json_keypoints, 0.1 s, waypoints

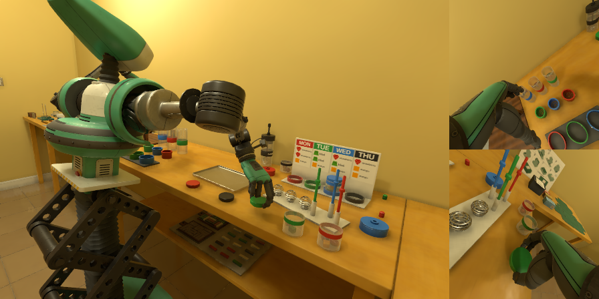R 306 -476 52, 0 -1 -100, -25 -97 1, 52, tips 15 13 124, 24 80 125, 6 80 125, -10 40 62, -21 40 56. L 378 382 340, 0 0 -100, -100 0 0, 96, tips 15 12 123, 21 -106 124, 4 -106 125, -13 -107 122, -28 -104 102. Base. Camera -322 -833 408, 75 62 -25, 64 -76 5
{"right": {"points": [305.9, -475.1, 172.4, 314.8, -441.3, 52.2, 296.8, -510.5, 52.6], "thumb": [15.0, 13.5, 124.4], "index": [24.1, 79.9, 125.3], "middle": [6.2, 80.1, 125.1], "ring": [-10.0, 40.2, 61.6], "little": [-21.0, 39.8, 55.8]}, "left": {"points": [378.3, 381.6, 460.1, 320.3, 381.7, 340.1, 436.3, 381.6, 340.1], "thumb": [15.0, 12.0, 123.1], "index": [21.1, -105.7, 124.2], "middle": [4.0, -106.2, 125.3], "ring": [-12.5, -106.9, 121.5], "little": [-28.2, -104.4, 102.2]}, "base": [0.0, 0.0, 0.000]}

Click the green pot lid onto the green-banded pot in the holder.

{"right": {"points": [304.6, -481.8, 191.7, 311.8, -453.6, 71.8, 297.3, -509.3, 71.6], "thumb": [17.9, 47.5, 115.4], "index": [22.2, 59.9, 121.3], "middle": [6.1, 62.2, 120.2], "ring": [-10.1, 40.4, 61.1], "little": [-20.9, 39.8, 54.3]}, "left": {"points": [378.2, 382.0, 460.2, 320.3, 382.0, 340.2, 436.3, 382.0, 340.3]}, "base": [0.0, 0.1, -0.001]}
